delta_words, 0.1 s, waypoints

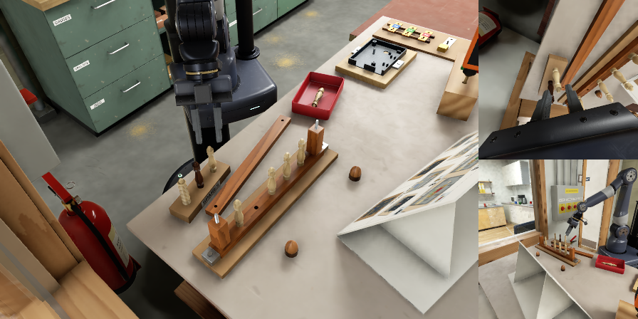R -99 538 585, 2 89 -45, 100 1 7, 30. Camera 1561, -5 72 69, 100 7 0

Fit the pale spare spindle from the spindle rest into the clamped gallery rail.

R down 25 near 12 tipaway 0 close 4
